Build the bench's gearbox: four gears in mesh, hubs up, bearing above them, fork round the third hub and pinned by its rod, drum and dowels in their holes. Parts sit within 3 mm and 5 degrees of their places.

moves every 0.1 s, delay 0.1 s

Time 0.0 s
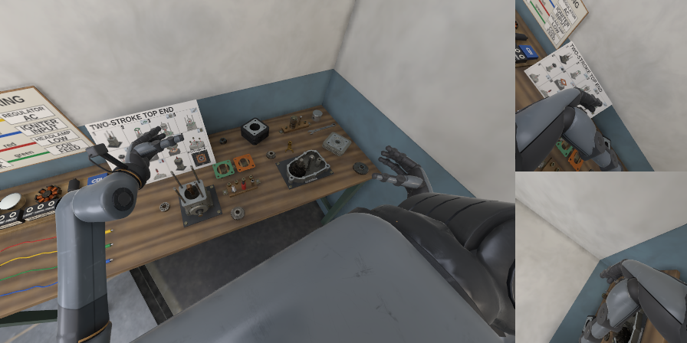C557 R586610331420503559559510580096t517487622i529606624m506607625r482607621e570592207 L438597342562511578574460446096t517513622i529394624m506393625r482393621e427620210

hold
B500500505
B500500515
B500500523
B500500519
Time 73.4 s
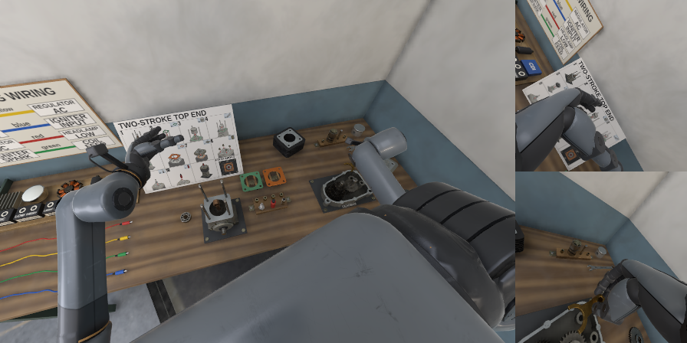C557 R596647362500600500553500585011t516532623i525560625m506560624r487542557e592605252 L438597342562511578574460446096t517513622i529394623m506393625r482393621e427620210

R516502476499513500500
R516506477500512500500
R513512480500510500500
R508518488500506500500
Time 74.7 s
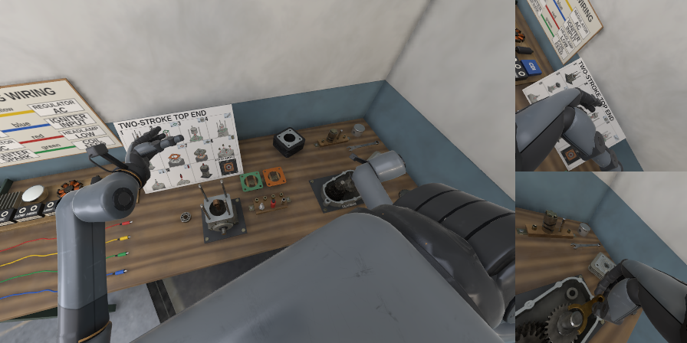C557 R604659350500600500571500571011t516532623i525560625m506560624r487542557e584608242 L438597342562511578574460446096t517513622i529394623m506393625r482393621e427620210

hold
R500501499501501501500
R499503499502501502500
R498506499502501501500
R497507499501501501500e499500498
R496506499
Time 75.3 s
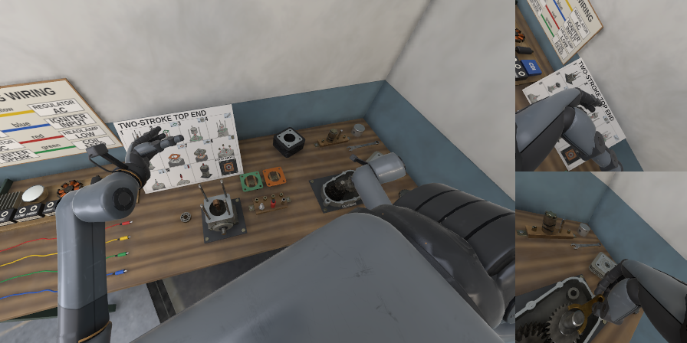C557 R604660350498600502572500570011t516532623i525560625m506560624r487542557e583609241 L438597342562511578574460446096t517513622i529394623m506393625r482393621e427620210

R496504498
hold
hold
hold
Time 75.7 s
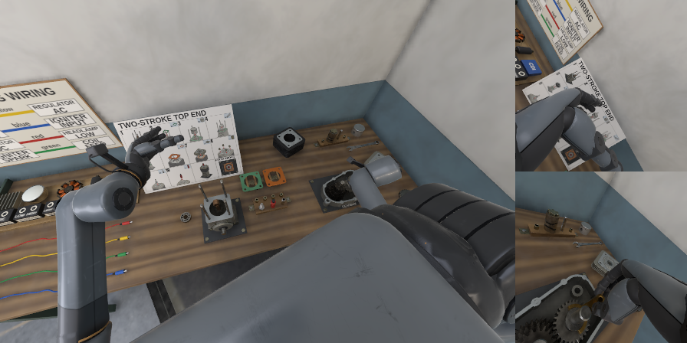C557 R602662349498600502572500570011t516532623i525560625m506560624r487542557e583609240 L438597342562511578574460446096t517513622i529394623m506393625r482393621e427620210

Rt502510497i500494498m500496498
Rt499500500i500499500m500499500
Rt500499500i500501500m500501500
Rt500499500i500502500m500502500
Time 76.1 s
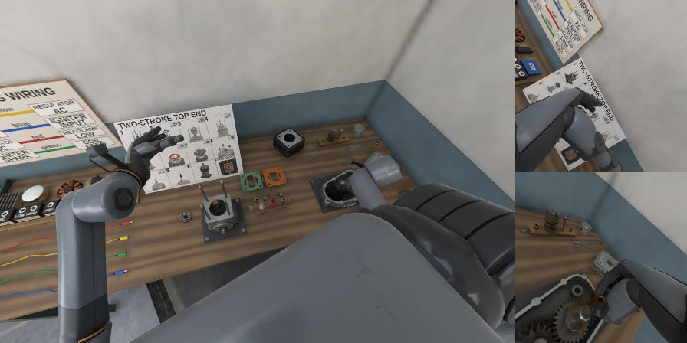C557 R602662349498600502572500570013t516531624i525561625m506560624r487542557e583609240 L438597342562511578574460446096t517513622i529394623m506393625r482393621e427620210

Rt500499500i500502500m500502500
Rt500498500i500503500m500503500
Rt500495500i501505500m500505500r500499503
Rr500498506
Rr500498506
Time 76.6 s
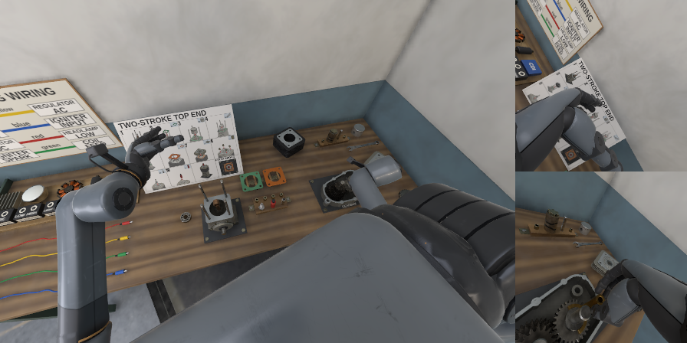C557 R602662349498600502572500570022t516527624i525566625m506565624r487542559e583609240 L438597342562511578574460446096t517513622i529394623m506393625r482393621e427620210

R499498500t500499500r500499506
R499492500
R500486501t500503500i500498500m500498501r500500503
R500479504502498498500t501507499i500497499m500499500r500500501
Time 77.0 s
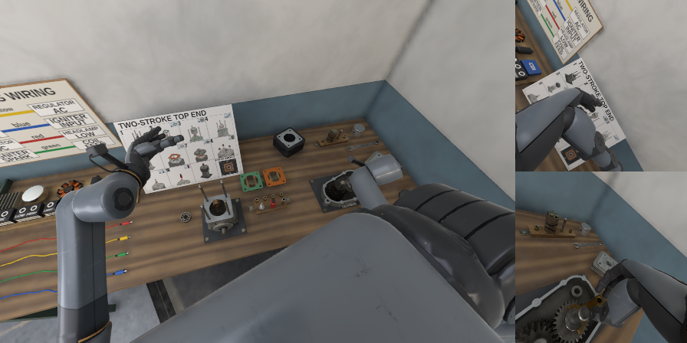C557 R602660349498600502572500569025t516525624i525567625m506567624r487540566e583608240 L438597342562511578574460446096t517513622i529394623m506393625r482393621e427620210

R499477507503497497500t500503500i500498500m500499500r500500501
R498480513505496496500t501506499i500497499m500497499r500500499
R498486518508495494500t501511497i500494499m500494498r500500497
R498491520509494493500t500498500i500501500m500500501r500500501
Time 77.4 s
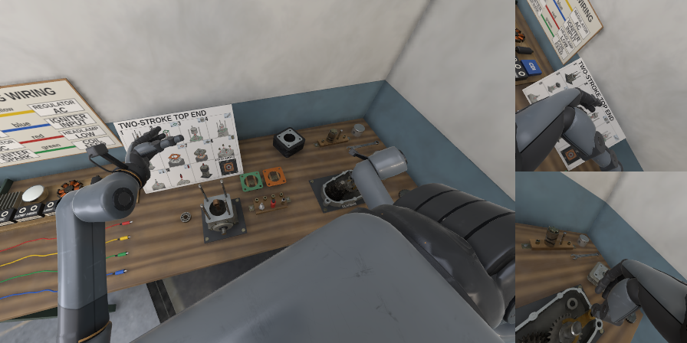C557 R602651354503600509568492573016t517532623i525564624m506564624r487540566e584608241 L438597342562511578574460446096t517513622i529394623m506393625r482393621e427620210

R498494520509494493500m500502501r500500501
R498495519509494493500r500500502
R498496519510494493500
R499496520510494493500e498503504
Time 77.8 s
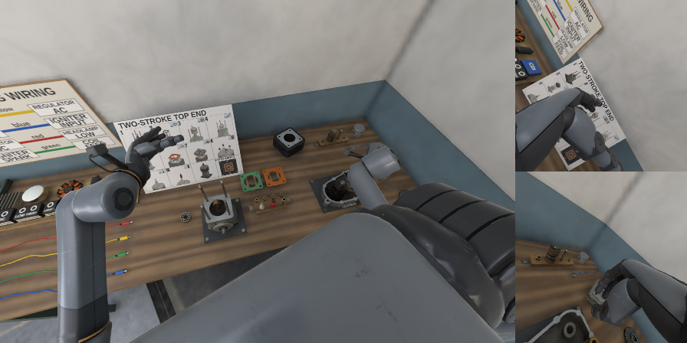C557 R601648363512597523560475576019t517529623i525565624m506565625r487540567e583609243 L438597342562511578574460446096t517513622i529394623m506393625r482393621e427620210

R498497521509493493500
R498498524509492493500
R498498526508491493500
R498498529506490494500
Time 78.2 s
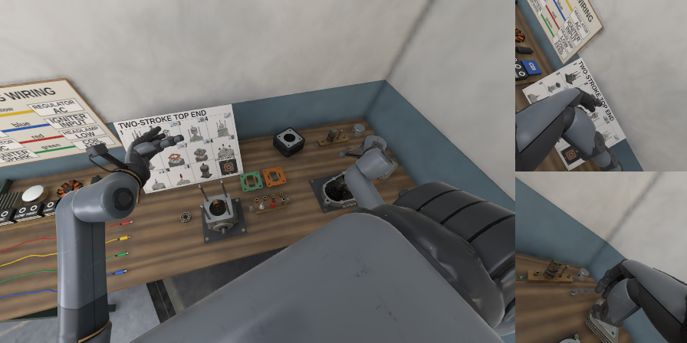C557 R601647373519591537547459578020t517528623i525565624m506565625r487540567e582611246 L438597342562511578574460446096t517513622i529394623m506393625r482393621e427620210

R499498531504489494500
R499499533500489495500
R499500533497489497500e525487531
R499500531494490499500e530480532
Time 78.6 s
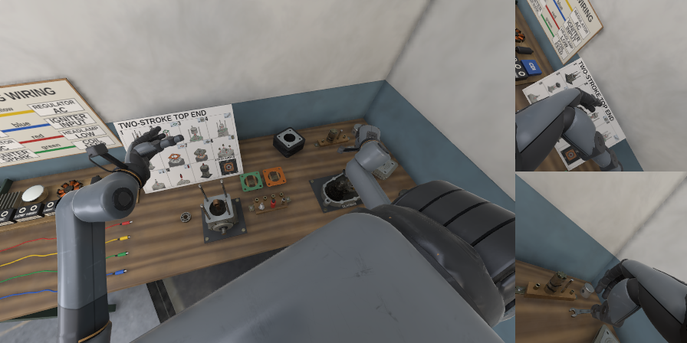C557 R600646387519588543531453583020t517528623i525565624m506565625r487540567e585610256 L438596342562511578574460446096t517513622i529394623m506393625r482393621e428620210

R500500527492491501500e528476533
R500500524491492502500
R500500523490492502500
R499501522489493502500
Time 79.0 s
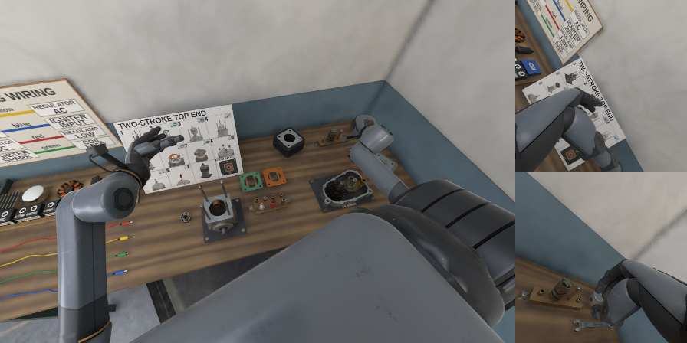C557 R599647399513593534519464591020t517528623i525565624m506565625r487540567e597601270 L438597342562511578574460446096t517513622i529394623m506393625r482393621e427620210

R500502521489494502500
R500503521489494503500
R499503521489494504500
R499504521489494504500
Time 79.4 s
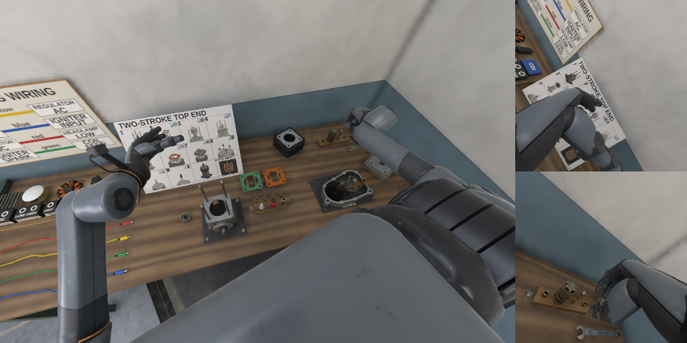C557 R599649408507598519511480597020t517528623i525565624m506565625r487540567e603589286 L438597342562511578574460446096t517513622i529394623m506393625r482393621e427620210

R500505521490495503500
R500507519491496503500
R500509516492496503500
R500510511495496502500
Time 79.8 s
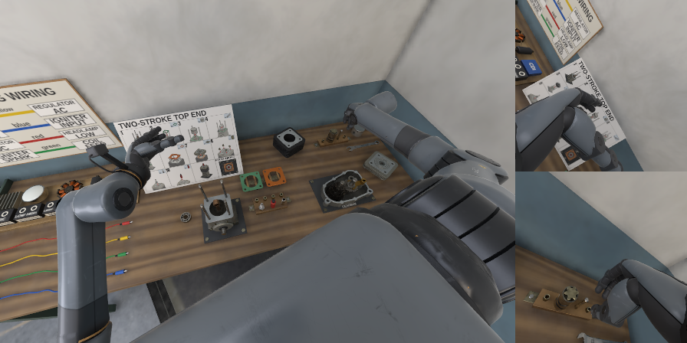C557 R598652416502600504504496600020t517528623i525565624m506565625r487540567e599581301 L438597342562511578574460446096t517513622i529394623m506393625r482393621e428620210

R499509507497497501500
R499507503
R499503500499499500500
R500501499
